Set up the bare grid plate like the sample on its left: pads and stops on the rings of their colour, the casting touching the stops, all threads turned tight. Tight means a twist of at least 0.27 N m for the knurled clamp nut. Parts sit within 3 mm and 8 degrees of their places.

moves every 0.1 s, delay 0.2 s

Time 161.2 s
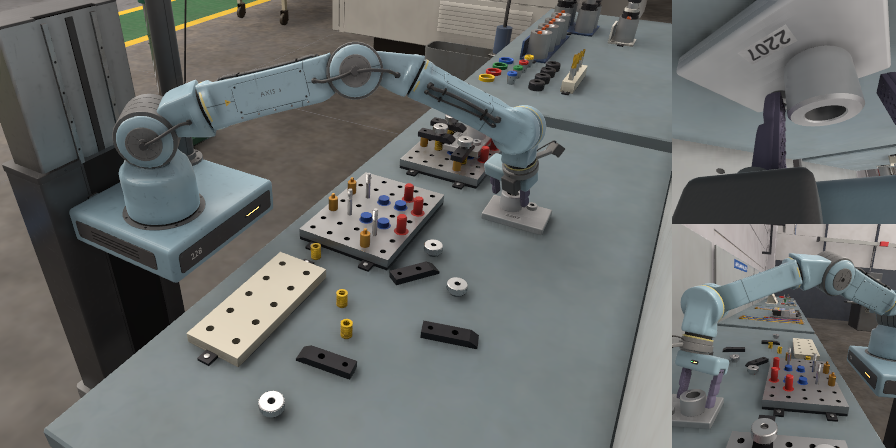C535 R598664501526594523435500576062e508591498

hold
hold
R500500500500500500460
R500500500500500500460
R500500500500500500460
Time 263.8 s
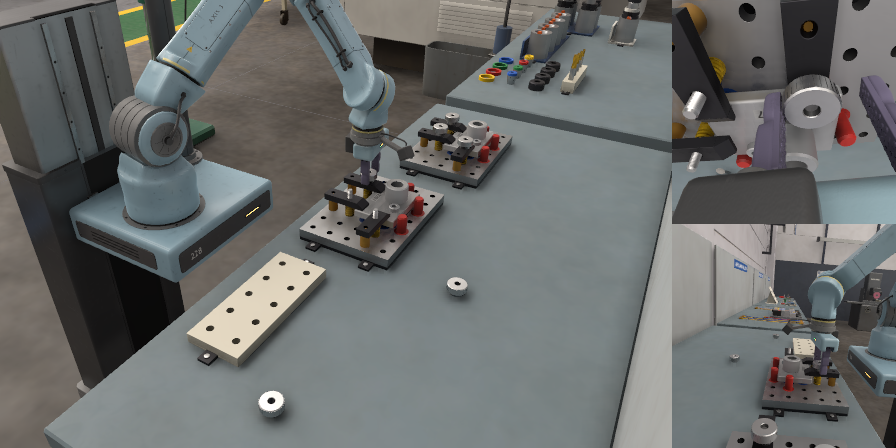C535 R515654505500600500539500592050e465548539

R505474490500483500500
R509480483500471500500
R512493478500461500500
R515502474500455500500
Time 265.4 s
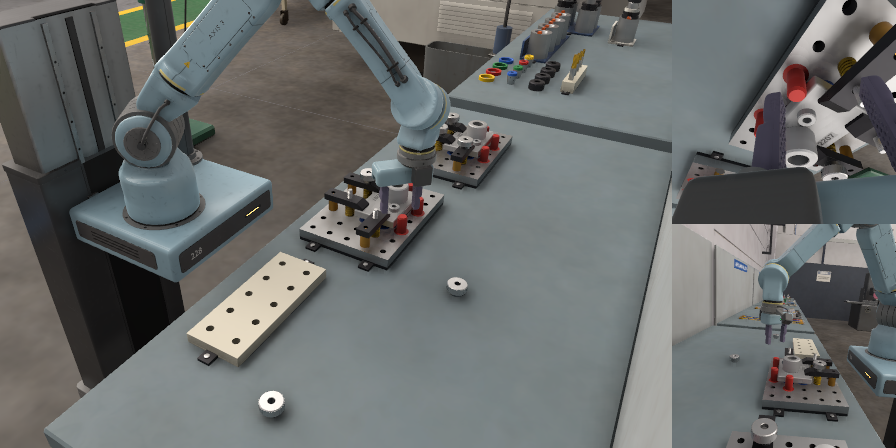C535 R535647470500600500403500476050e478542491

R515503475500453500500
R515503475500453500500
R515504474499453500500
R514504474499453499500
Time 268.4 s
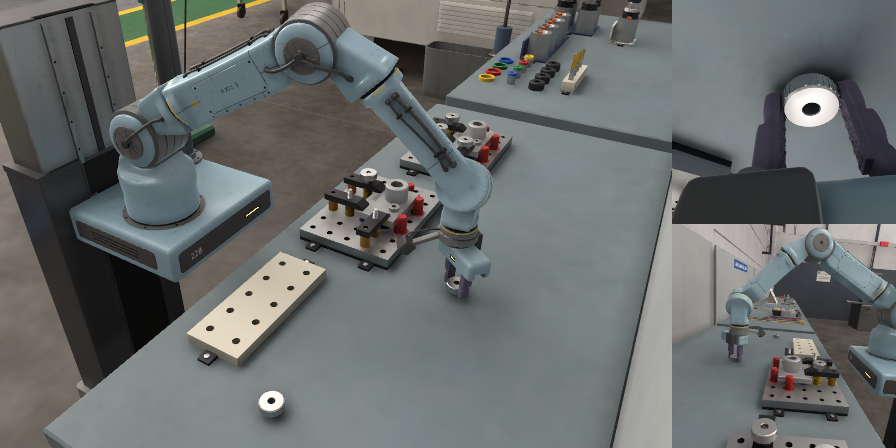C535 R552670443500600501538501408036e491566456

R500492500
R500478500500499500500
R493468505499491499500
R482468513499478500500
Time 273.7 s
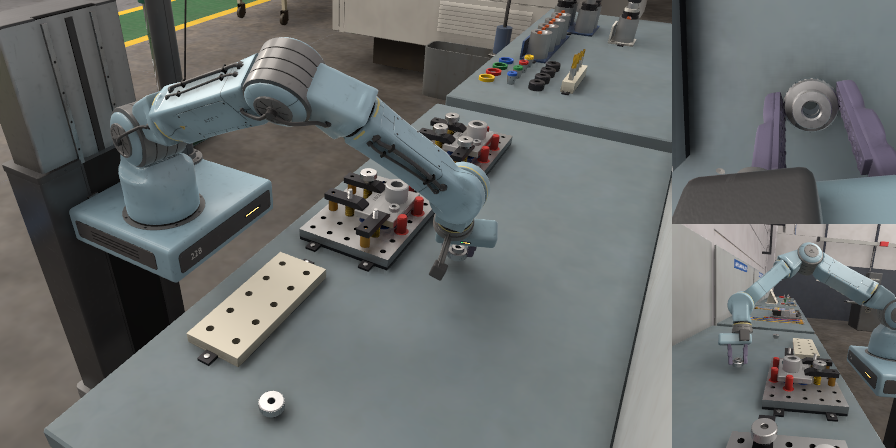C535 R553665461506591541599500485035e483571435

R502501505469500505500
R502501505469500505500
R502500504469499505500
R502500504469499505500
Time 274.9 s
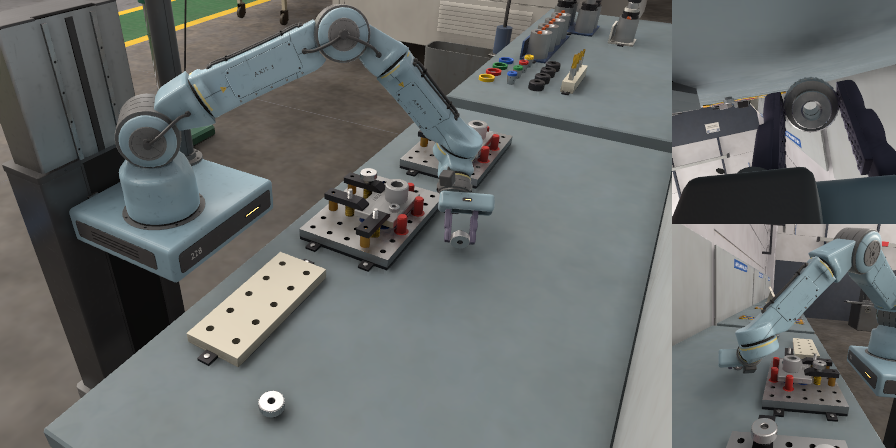C535 R555665468488560421599500485035e501579511

hold
hold
hold
R500503500
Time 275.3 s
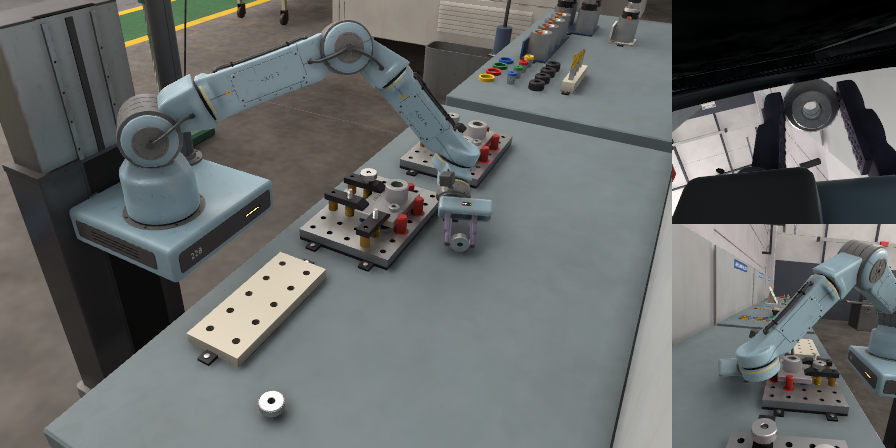C535 R556667468487550414599500485035e503585516

R500505500
R500505500
R499503500
R499503500
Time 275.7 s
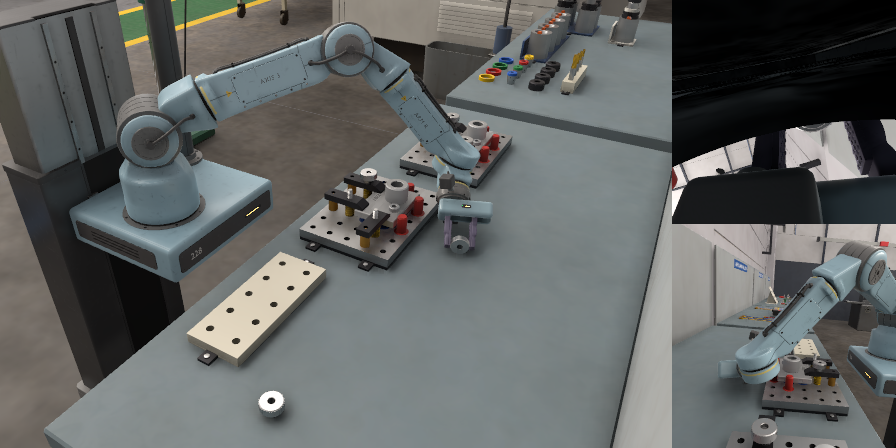C535 R556669468487550415599500485035e503586516

R500502500
hold
hold
R500503500500500500515
hold
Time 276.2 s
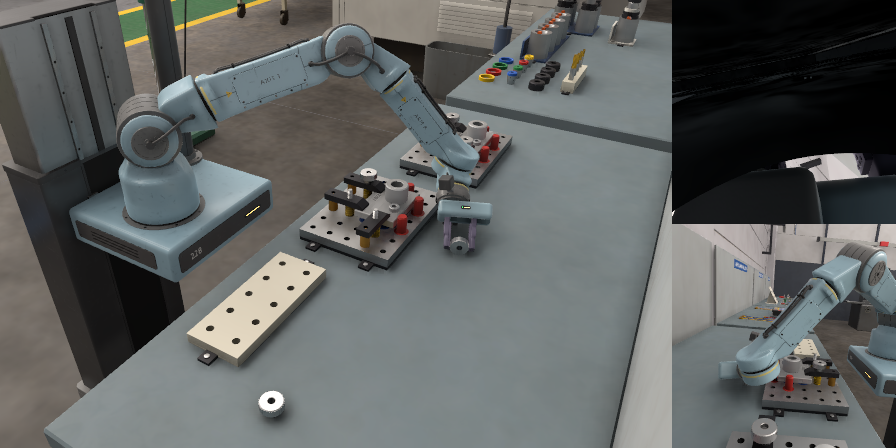C535 R555669468487550414599499485035e503587516

R500502500501500501500
hold
hold
hold
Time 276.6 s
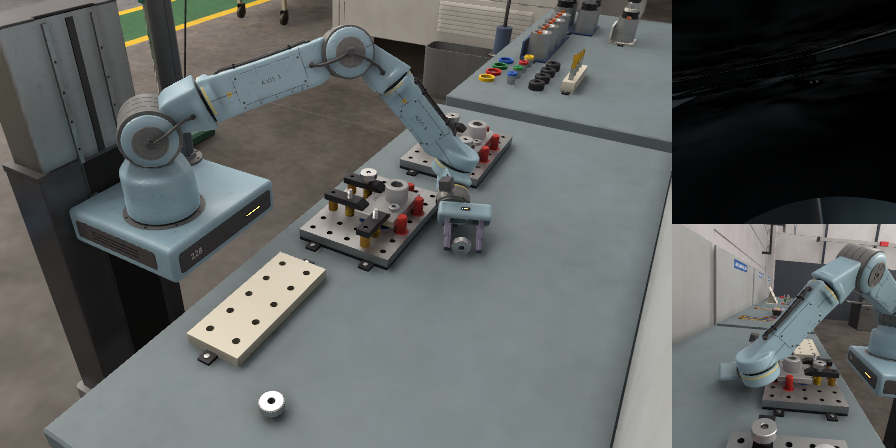C535 R556670468487550414599499485049e503587516

R499496500
R497487500
R497476500
R498466500
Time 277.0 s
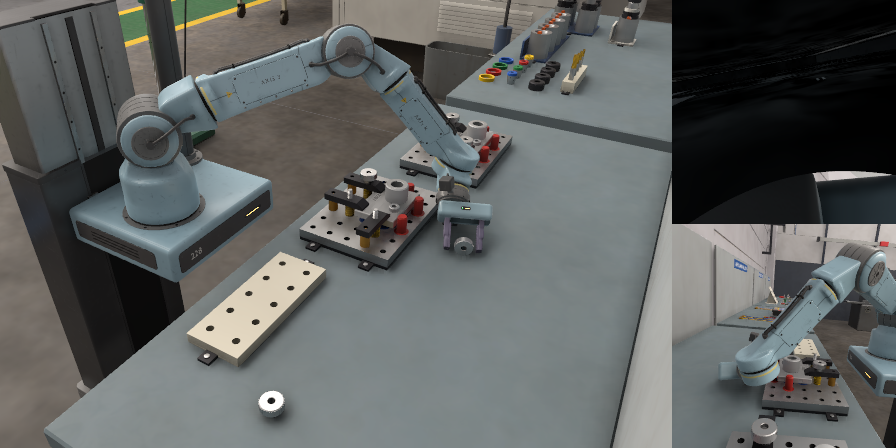C535 R555669468487550415599500485050e503587516

R499469500507500499500
R500482500518500497500
R500496498526500496500
R500501499530500495500
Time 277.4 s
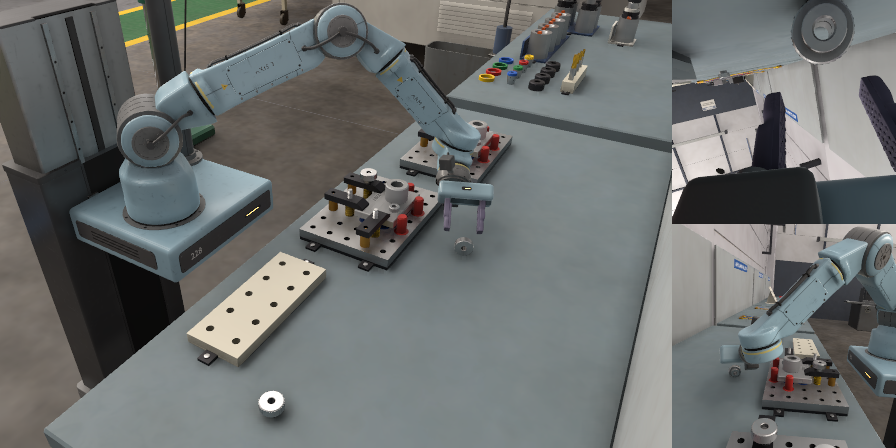C535 R554657468488554417599500485050e499576515

R500503500531500495500
R500503500531500495500
R500502500530500495500
R500501501530500494500
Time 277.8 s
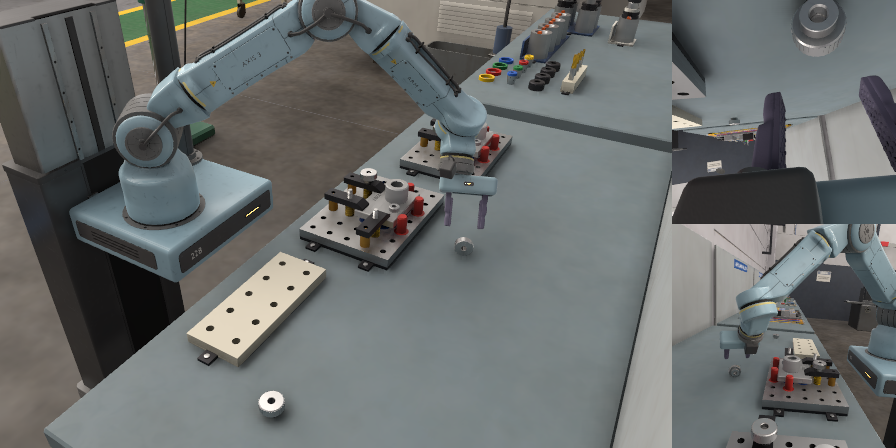C535 R554657468492584447599501485050e495562495

R500502501531500494500
R501501501531500495500
R500500501531500495500
R500500501531500495500
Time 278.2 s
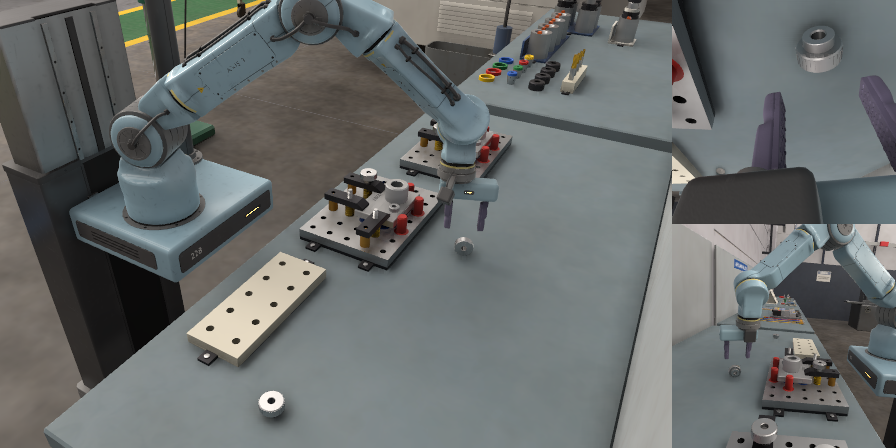C535 R554657469498599483599500486050e490557472

R500500500531501495500
R500501500530501495500
R500504500526500496500
R500509500518500497500
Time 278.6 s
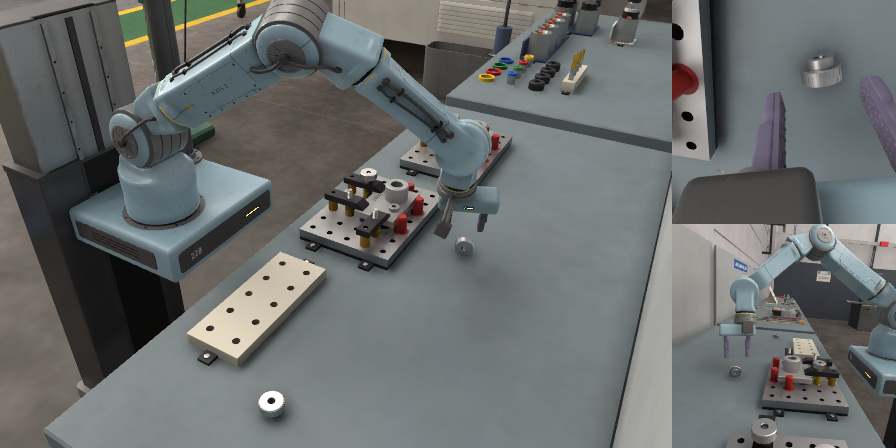C535 R554657469505594534599500485050e484563447

R500510501510500498500
hold
R500502500
hold
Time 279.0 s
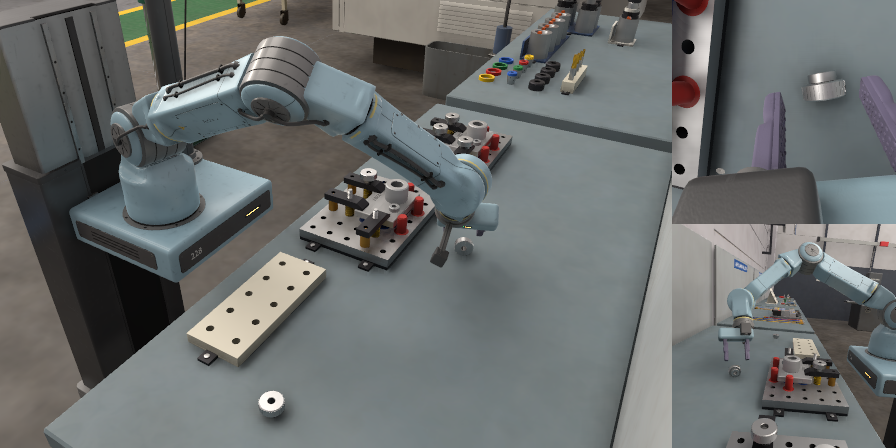C535 R554660469509581559599500485050e481573432

hold
R505502501501504500500
R509505502501507500500
R506510501501506501500
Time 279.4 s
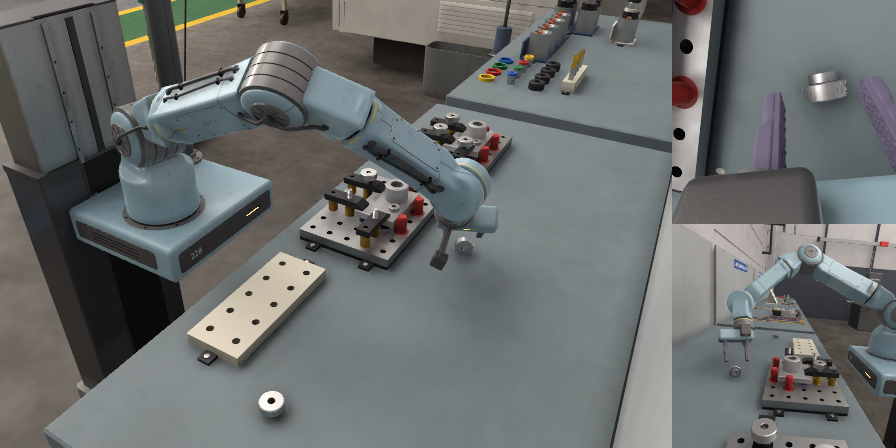C535 R554660469509580559599500485050e481574431

R502513500
R501515500500500500500
R501515500
R502511499
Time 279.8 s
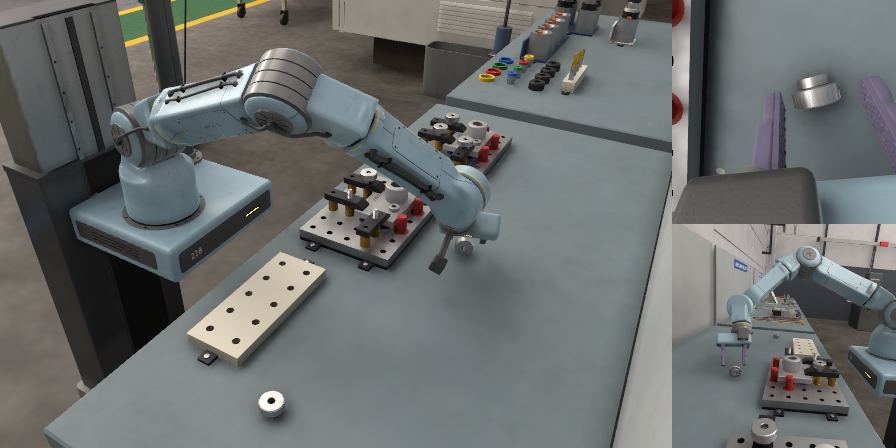C535 R557664470513579560597501478050e482577431

R502507499
hold
hold
hold
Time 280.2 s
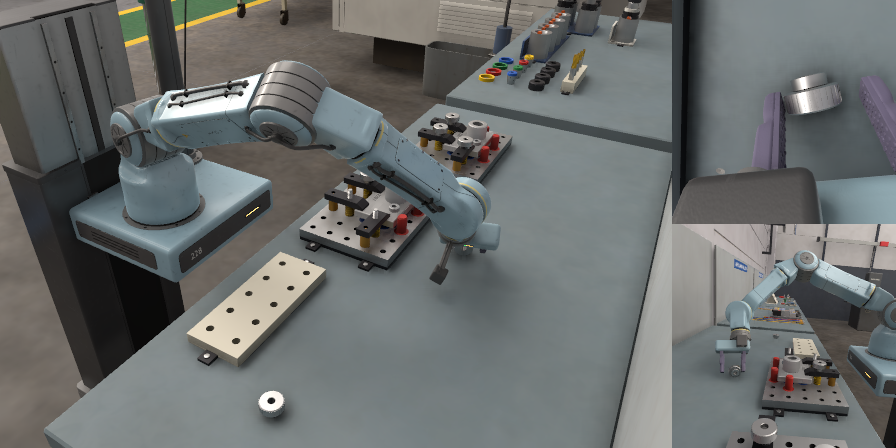C535 R557669470513579559598501478050e484581431

hold
R500500500500500500460
R500500500500500500460
R500500500500500500460
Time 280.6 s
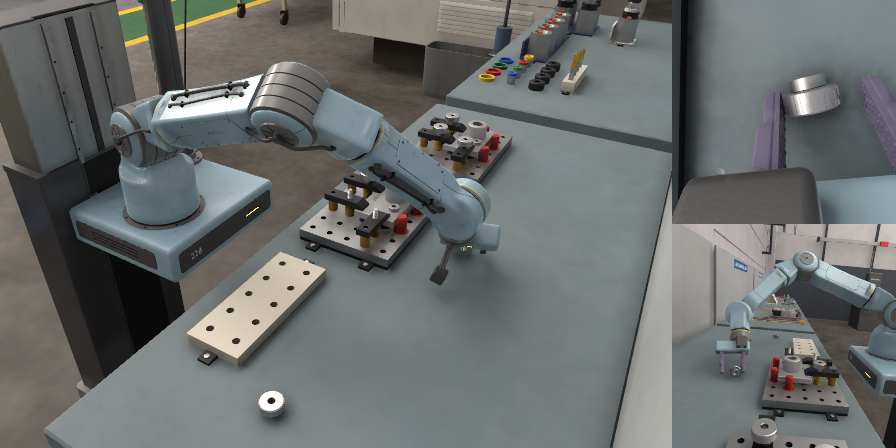C535 R557669470513579559598501478050e484581431

R500500500500500500462
hold
hold
R500498500
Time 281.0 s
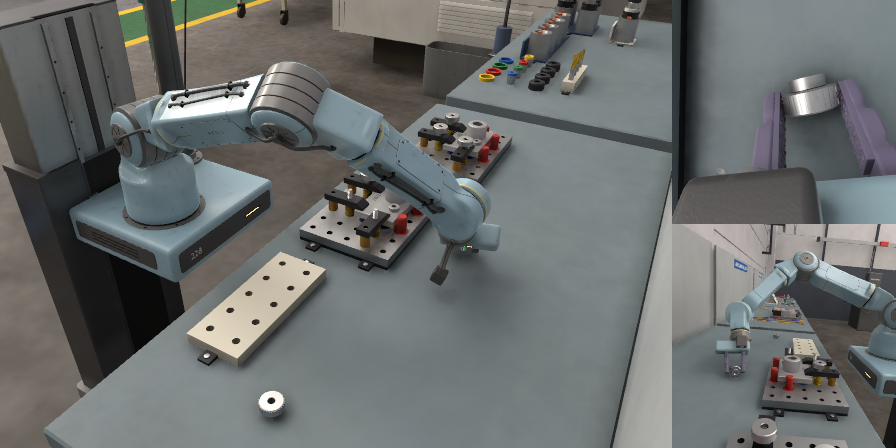C535 R557669470513579559598501478036e484581431

R499484500
R498469501498500500500
R490464502490500502500
R482467503482499504500
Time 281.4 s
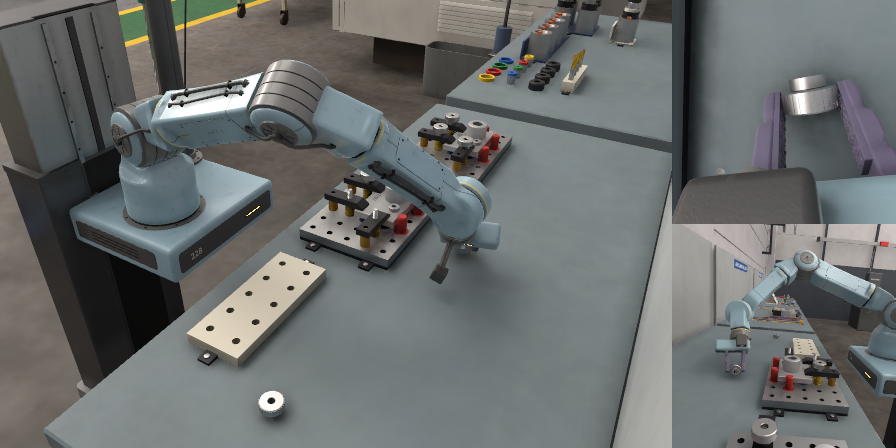C535 R557666470513579559598501478035e483579431

R475477504475498506500
R472487503472499507500
R471491503470499507500
R471490503470498506500
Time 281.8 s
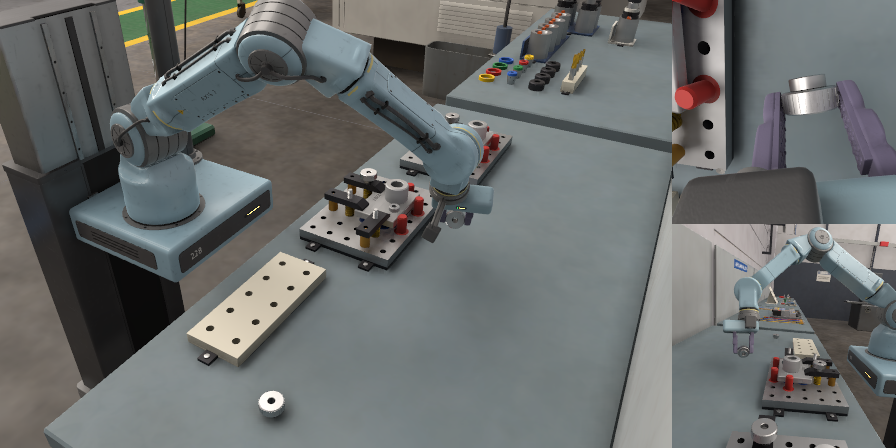C535 R550653470508592539598500479035e479558444

R471490503470498506500
R471489503470499506500
R470488503469499506500
R470488503469498507500
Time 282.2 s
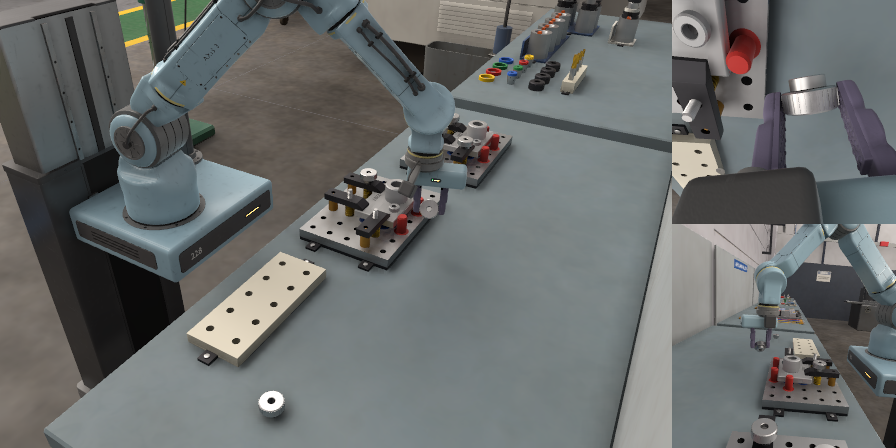C535 R539650471500600501598500481035e477543470

R471488503469498507500
R472487503470499506500
R472488504470499505500
R473493504471498505500
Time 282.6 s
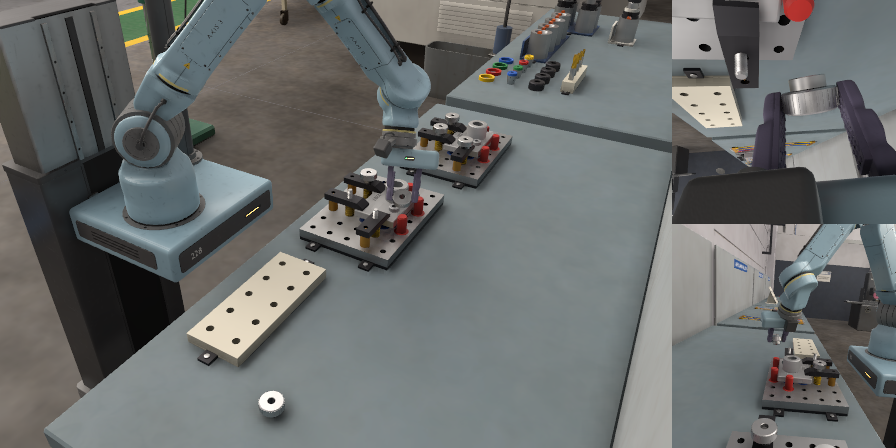C535 R525644472492587452599500483035e474538494

R482506503481499504500
R492517501491500502500
R498515500496500501500
R499507501
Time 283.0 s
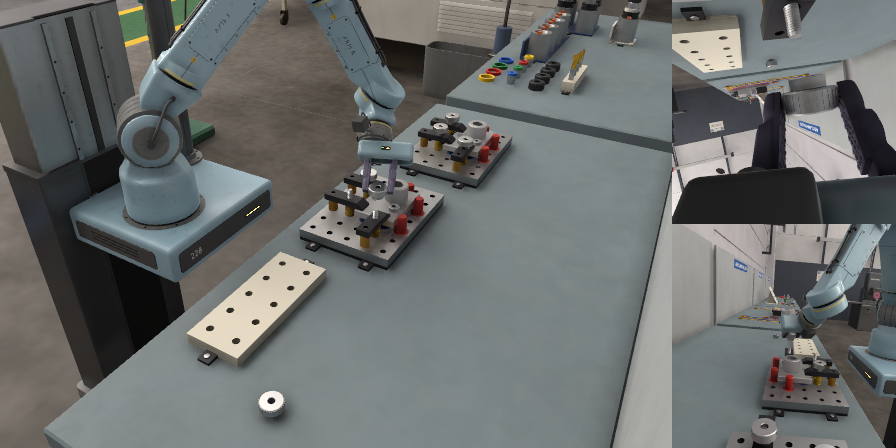C535 R515641474489564424599499485035e474542510

hold
R500501500
hold
hold
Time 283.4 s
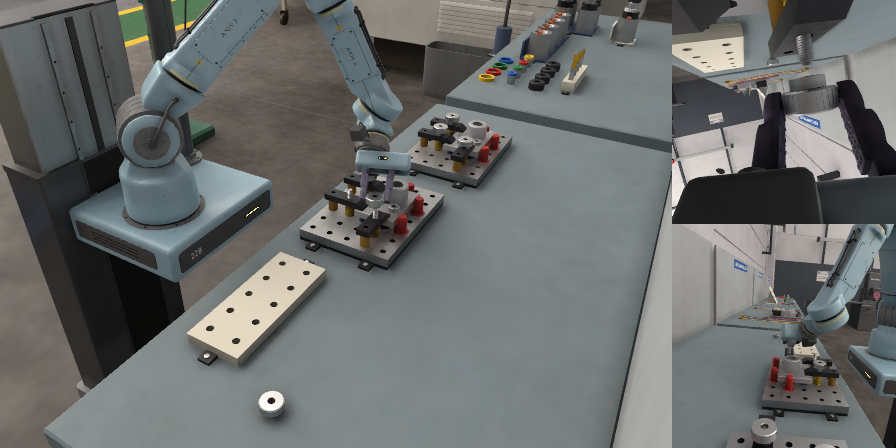C535 R513646473488560421599500485035e477545513

R501501499499500501500
R502502498498500501500
R502504499
R501504500
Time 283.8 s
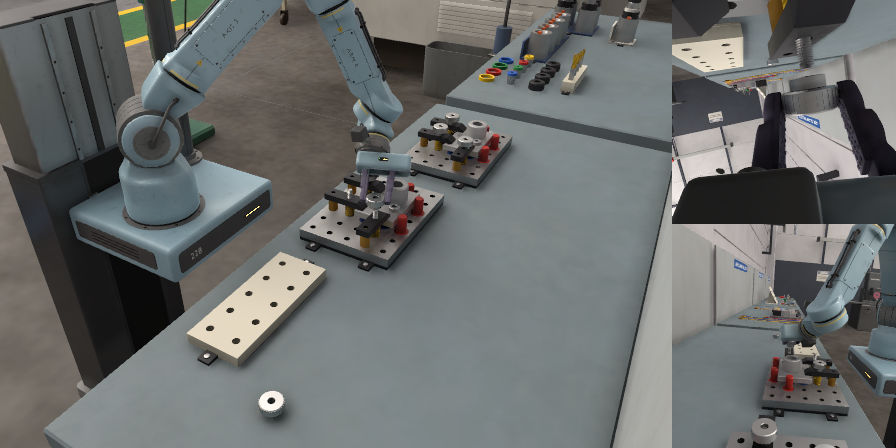C535 R514646473487559420599500485035e478545513

R500506500
R500507500
R500507500
R501506500
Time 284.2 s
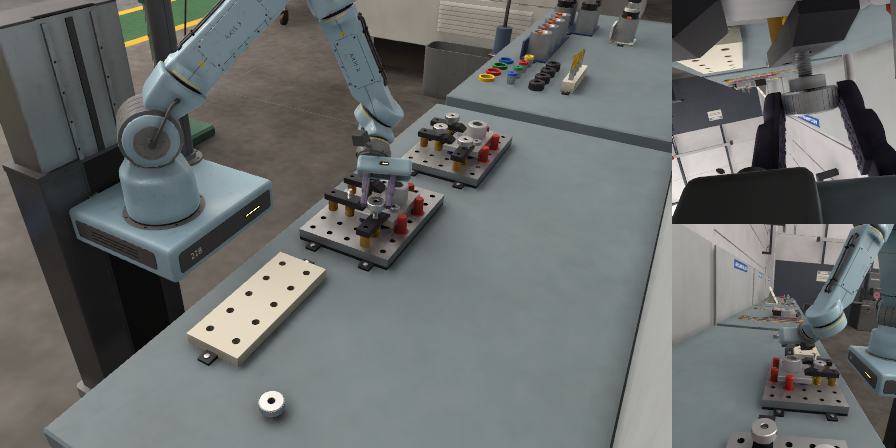C535 R514649473487558420599500485035e480547514

hold
hold
R501502500500500500513
hold
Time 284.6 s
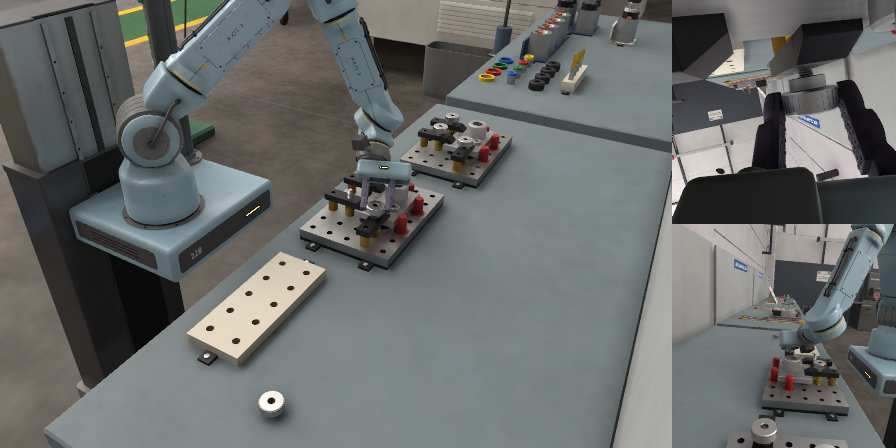C535 R514650473487558420599500484035e481549514

hold
hold
R501500500502499500500
R498499500512499498500
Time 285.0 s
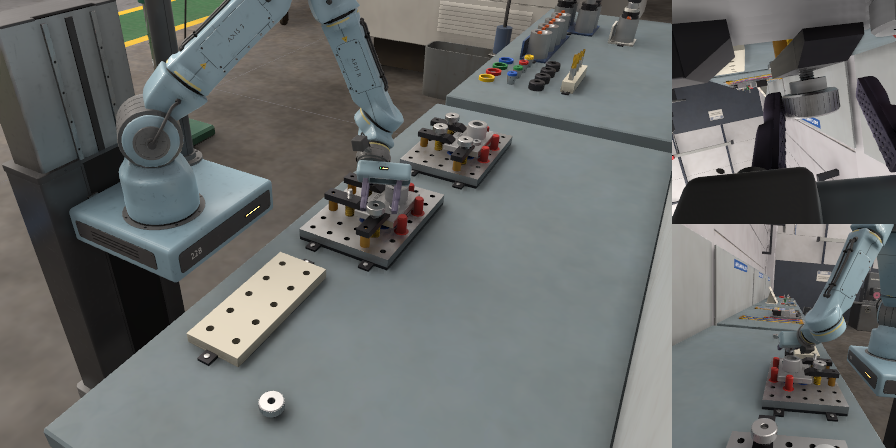C535 R514651473487558420599500484048e481549514

R495498500522499496500
R495498500525500495500
R499500501525500495500
R501501501524500496500
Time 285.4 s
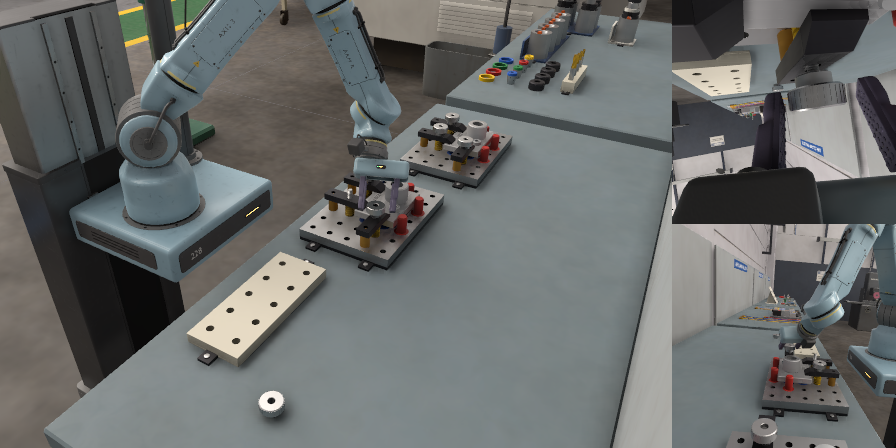C535 R512650473490575434599501485048e477543506

R500501500524500496500
R500501500524500496500
R500501500524500496500
R500502501524500496500
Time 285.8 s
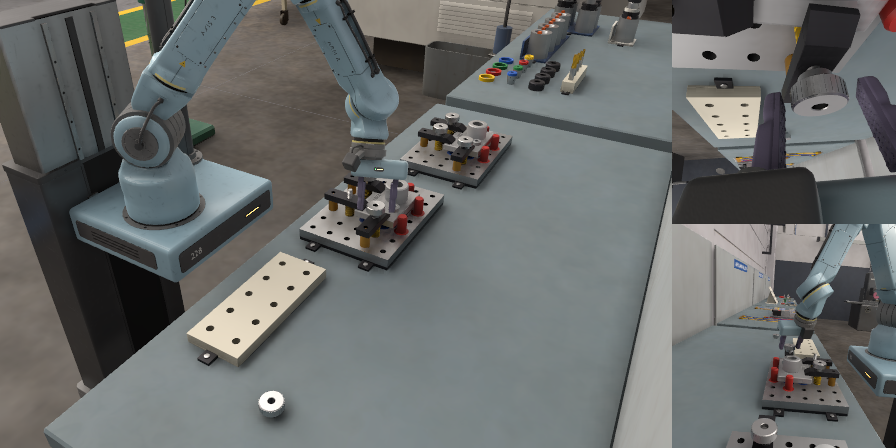C535 R512651474494592461599500485048e470536490

R500503501523499496500e490500461
R500502499515492498500
R500501497505481500500
R500501494501469500500
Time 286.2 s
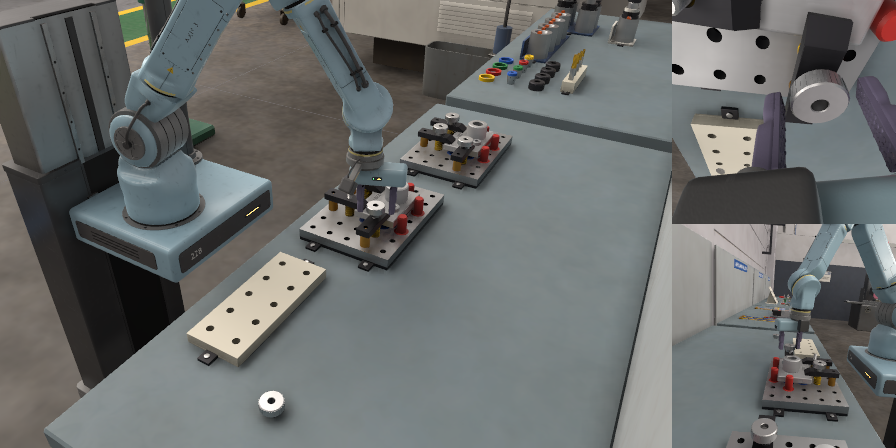C535 R513652474500600498599500488048e465534472

R501500491500459500500
R503500490500454500500
R505500492500453500500
R506501493500453500500
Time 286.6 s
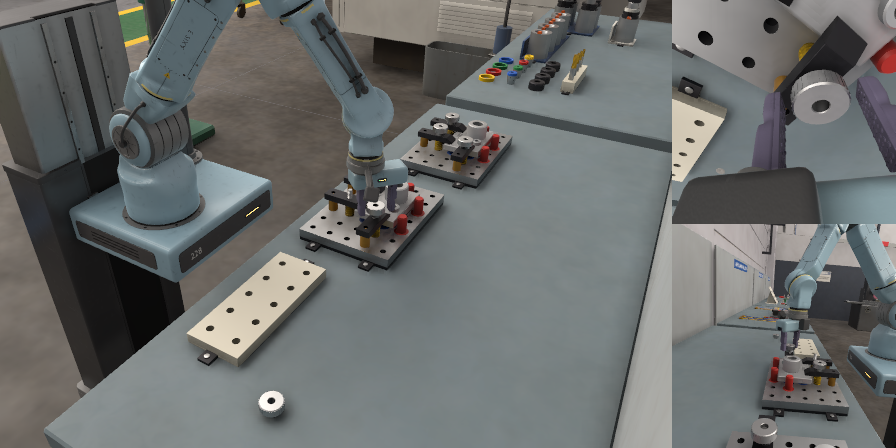C535 R513652471500600500592500538048e464535464

R507500494499455500500
R507500497499463500500
R506500501500473500500
R503500502500485500500
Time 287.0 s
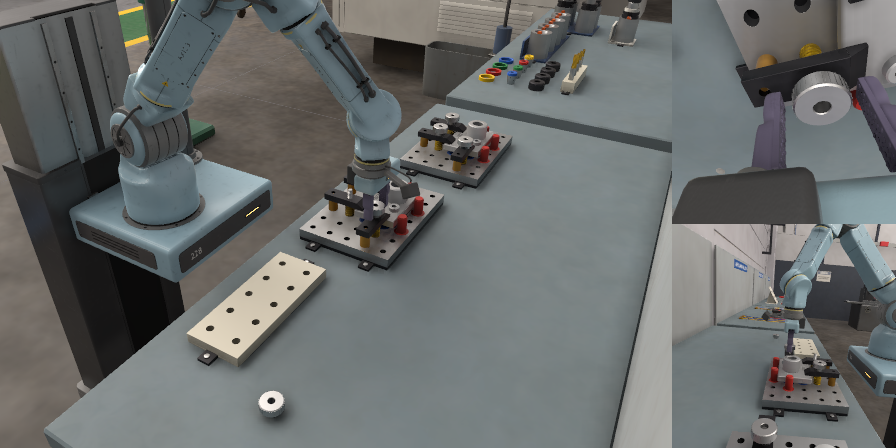C535 R515652468500600500553500585048e463538455

R501500501500495500500
hold
hold
R500500500500500500460
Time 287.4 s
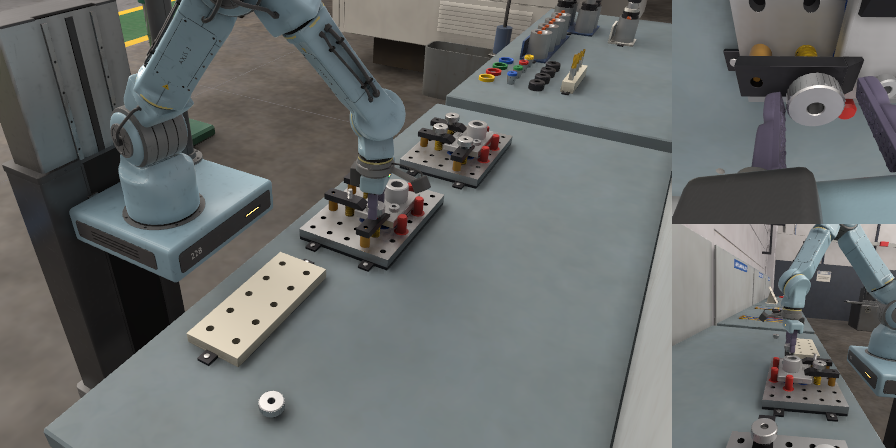C535 R517652469500600500529500596048e464540452

R500500500500500500460
R500500500500500500460
R500500500500500500462
hold
hold
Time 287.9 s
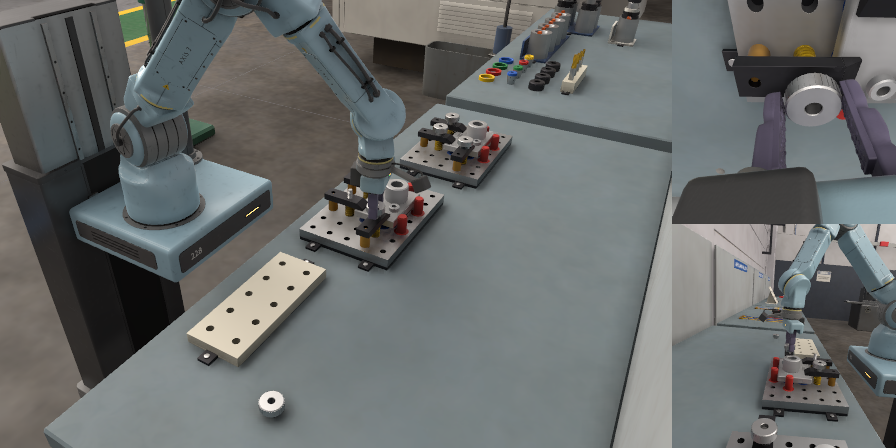C535 R517652469500600500528500596036e464540452

R499500498500506500500
R498500500500517500500
R496500502500530501500
R495500504500544500500
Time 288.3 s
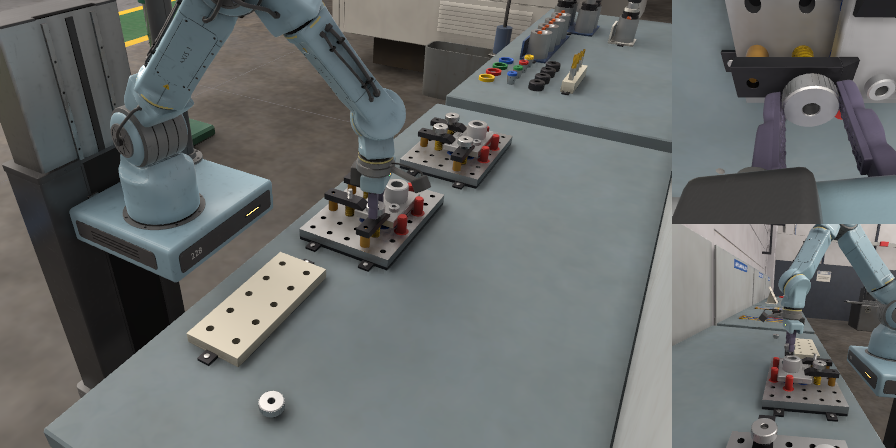C535 R517652469500600500529500596035e464540453

R495500506500553500500
R496500507501555500500
R498500508501555500500
R500500508501555500500
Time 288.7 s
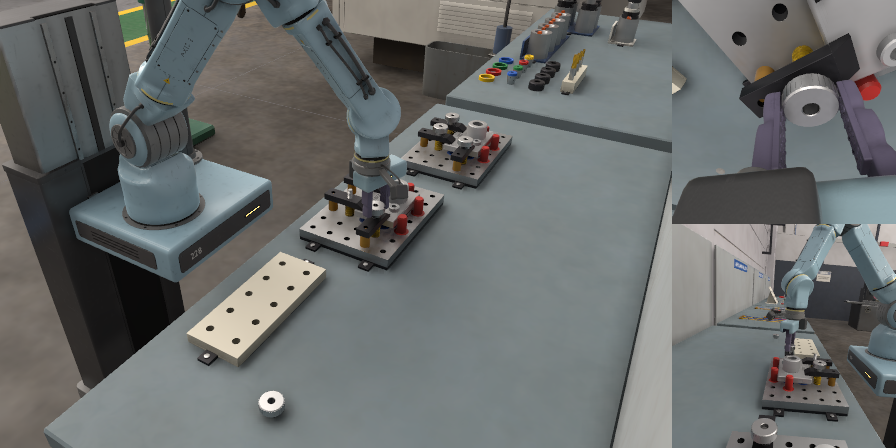C535 R515652471500600500580500560035e464537460

R502500509500556500500
R504500508500555500500
R506500508500555500500
R508500506500555500500
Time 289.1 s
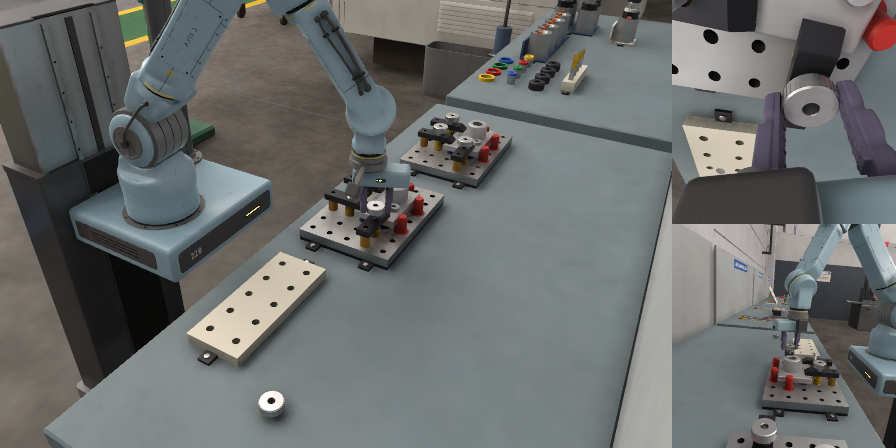C535 R514652474499600500600501491035e466535469

R509500505501555500500
R510500503501555499500
R511500502500555500500
R511500500500555500500
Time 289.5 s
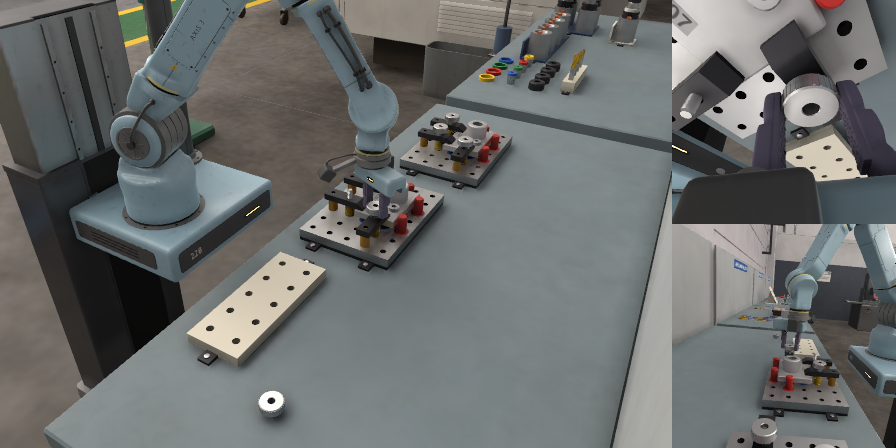C535 R516652477499600500559500420035e468535478

R511500498500554499500
R510500496500554499500
R510500494500554499500e508506520
R508500493500554499500
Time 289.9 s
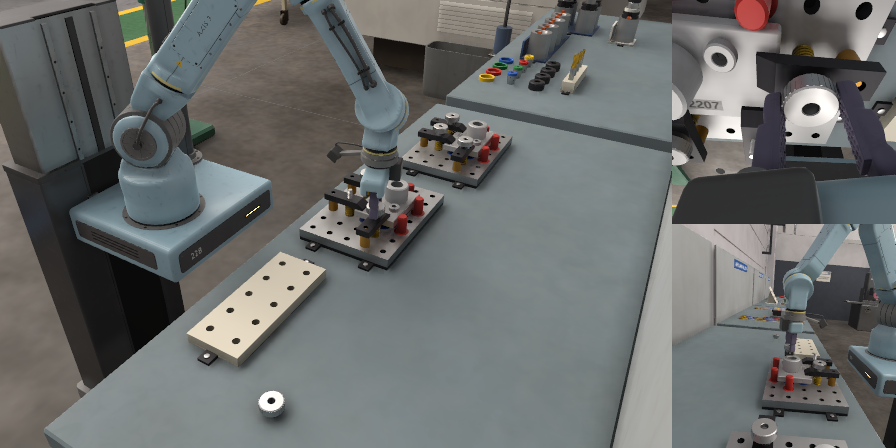C535 R519652478499600500479500402035e471536487

R507500491500555499500
R505500490500555499500
R503500490500554500500
R501500490500555500500
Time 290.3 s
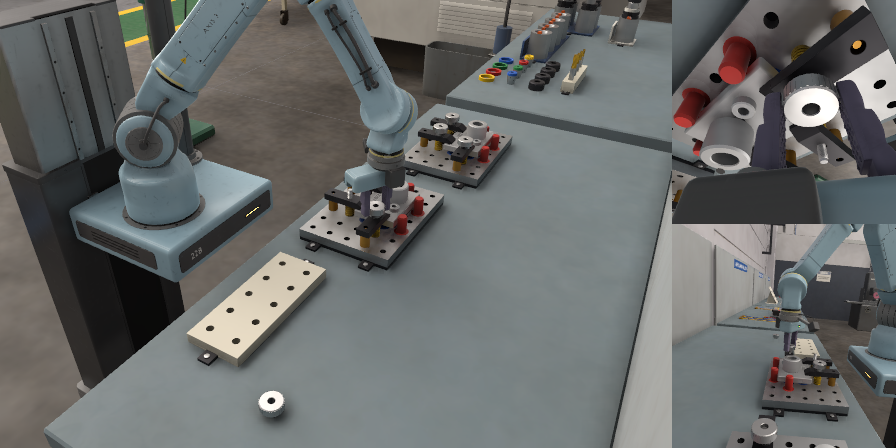C535 R522652475499600500409499460035e474539495

R499500490500555500500
R497500491500555500500
R496500492500555500500
R494501493500555500500
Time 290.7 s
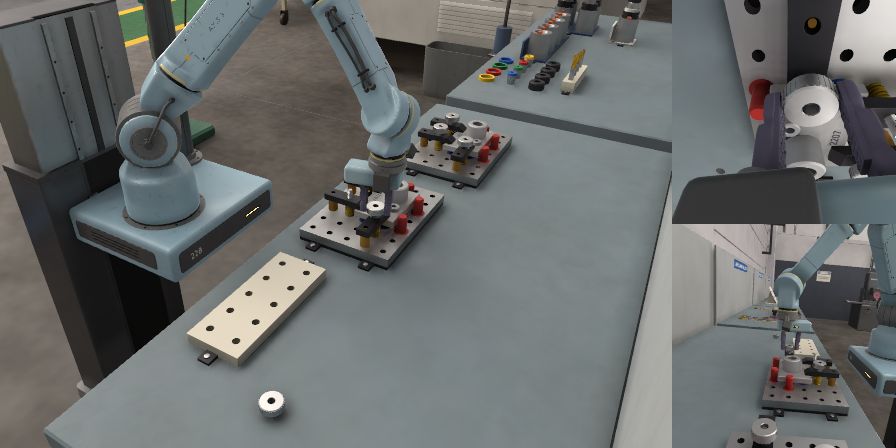C535 R523652472499600500405499531035e476541503

R493501495500555500500
R493501497500555500500
R492501499500556500500
R492501501500555500500e507519529
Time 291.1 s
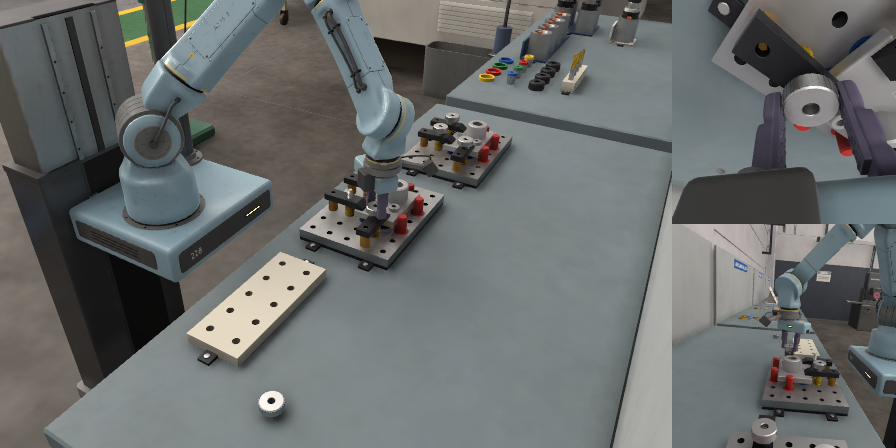C535 R520652469500600500469500595035e478545512

R493501502500550500500
R495501502501539500500
R498501502501525500500
R499501501500512500500
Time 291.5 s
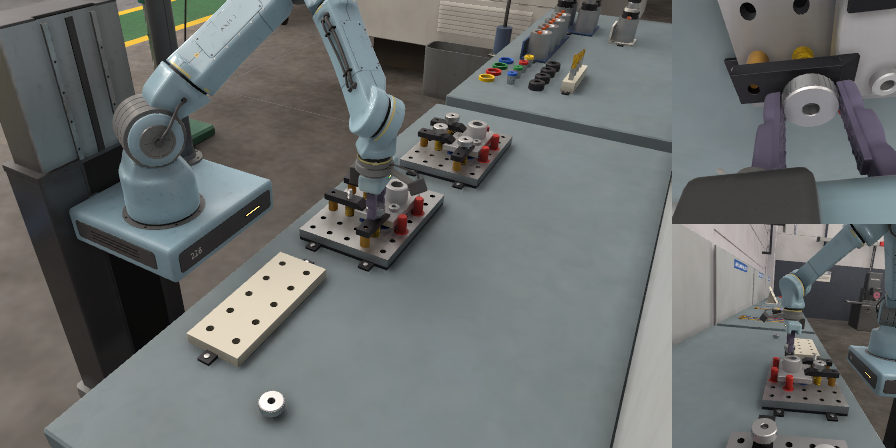C535 R516652470500600500547500588035e480552524

hold
hold
R501501500500500500513
hold
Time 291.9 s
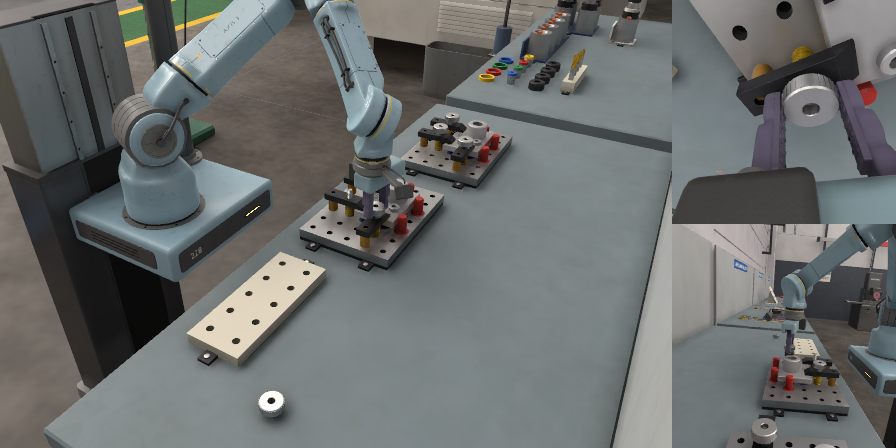C535 R516652470500600500567500575035e481555527

hold
hold
R500500500500498500500
R500500497500489500500
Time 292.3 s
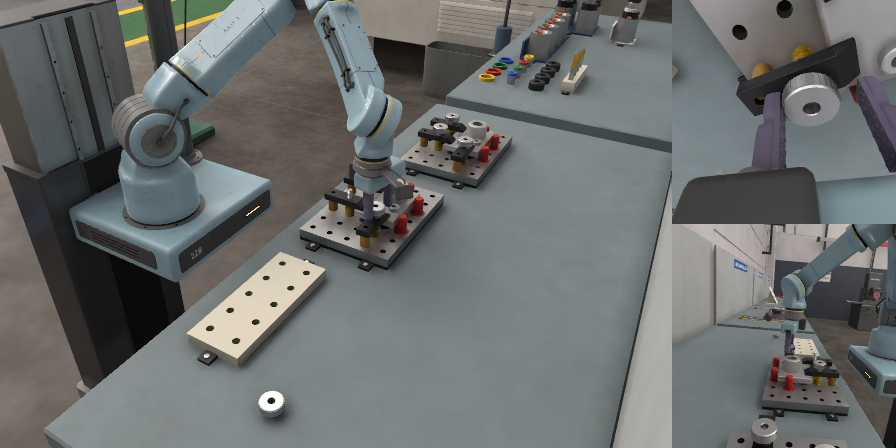C535 R516652470500600500567500574048e481555527

R500500493500477500500
R504499493500463500500
R508499496500451500500
R510500498500446500500
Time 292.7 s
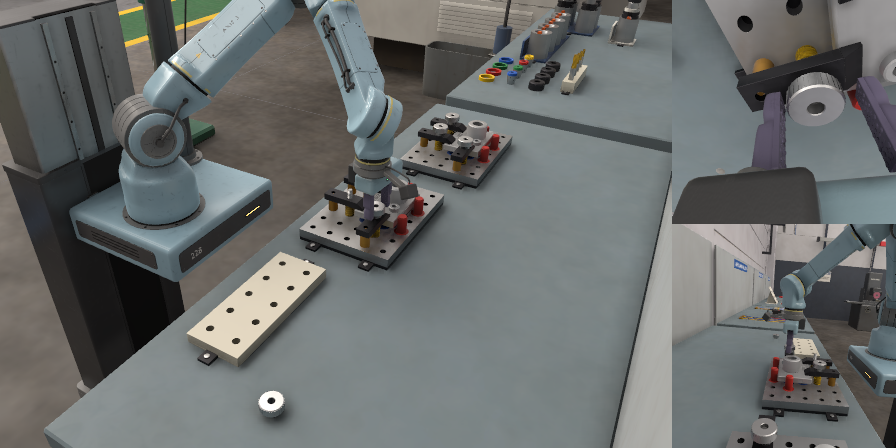C535 R516652468500600500553500585048e481553524

R511500500500446500500
R511500503500445500500
R511499505500445500500
R509499507500445500500
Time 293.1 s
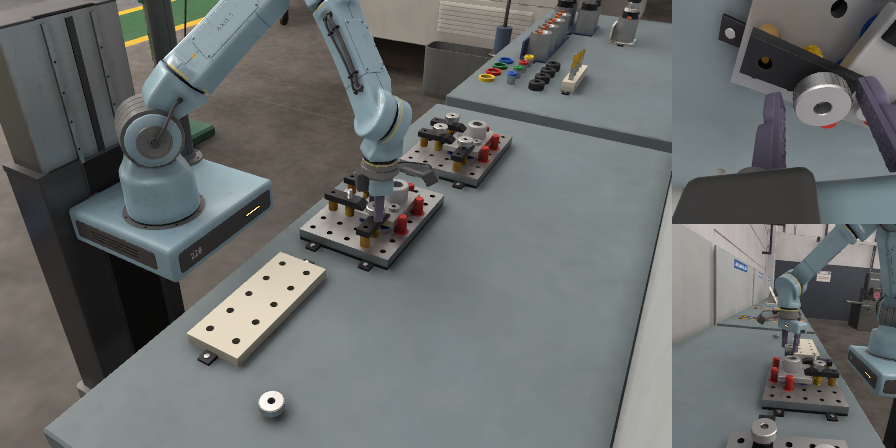C535 R520652468500600500478500598048e479547513

R507500508500445500500
R505500510500445500500
R503500511500445500500
R501500511500446500500
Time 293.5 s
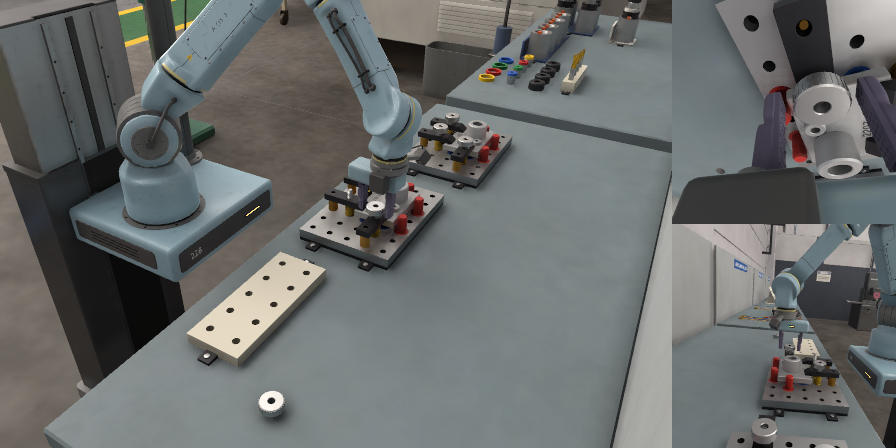C535 R524652470500600500412500548048e477542503

R499500511500446500500
R496500511499446500500
R493500510499446500500
R492500508500445500500
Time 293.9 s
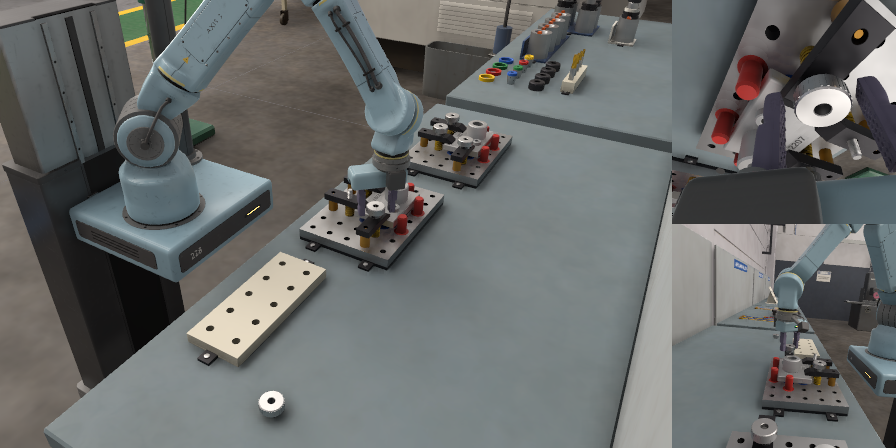C535 R524652475500600500406500467048e475539496

R491500506500445500500
R490500504500445500500
R489499502500445500500
R488500499500446500500
